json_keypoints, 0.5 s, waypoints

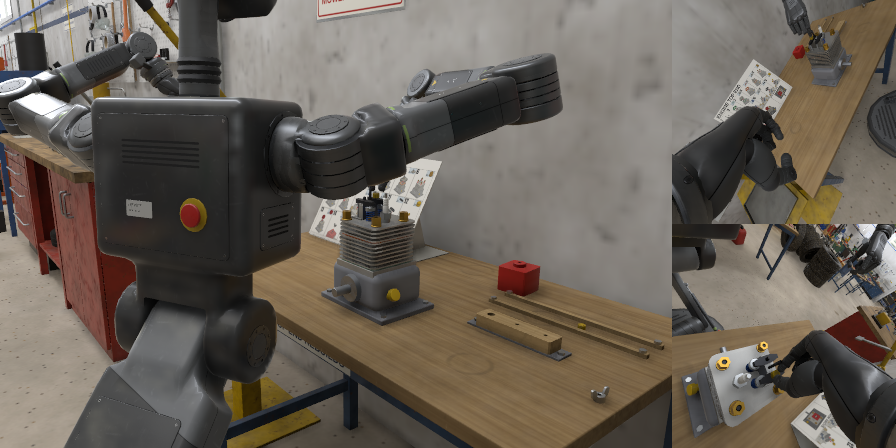R 427 -129 1018, 0 0 -100, -21 98 0, 0, tips 15 36 125, 16 57 126, 6 44 74, -10 40 66, -22 39 59. L 412 362 1113, 0 0 -100, -50 87 1, 12, tips 17 -28 106, 17 -67 108, 6 -43 74, -10 -40 66, -21 -39 59. Base. Camera -688 -572 1233, 87 42 -24, 43 -90 -1
{"right": {"points": [427.1, -129.0, 1138.0, 429.1, -138.4, 1018.0, 424.8, -118.8, 1018.1], "thumb": [15.3, 36.1, 124.8], "index": [16.0, 56.6, 126.1], "middle": [6.1, 43.6, 74.2], "ring": [-9.8, 40.4, 66.0], "little": [-21.7, 39.2, 59.3]}, "left": {"points": [412.8, 361.9, 1233.1, 404.3, 376.3, 1113.2, 420.4, 348.4, 1113.1], "thumb": [17.2, -27.7, 106.1], "index": [17.2, -66.8, 108.0], "middle": [6.3, -43.0, 73.7], "ring": [-10.1, -40.1, 66.0], "little": [-21.3, -39.3, 59.2]}, "base": [0.0, 0.0, 0.000]}

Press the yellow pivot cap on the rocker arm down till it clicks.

{"right": {"points": [427.8, -128.4, 1130.1, 429.7, -137.9, 1010.1, 425.4, -118.3, 1010.2], "thumb": [15.3, 44.9, 122.7], "index": [17.6, 45.6, 123.3], "middle": [6.1, 43.6, 71.7], "ring": [-9.8, 40.4, 63.5], "little": [-20.6, 39.2, 57.3]}, "left": {"points": [412.9, 361.7, 1233.1, 404.5, 376.2, 1113.2, 420.6, 348.2, 1113.1], "thumb": [17.1, -27.6, 106.1], "index": [17.5, -66.1, 107.9], "middle": [6.3, -43.4, 73.4], "ring": [-10.2, -40.6, 65.3], "little": [-21.3, -39.7, 58.9]}}
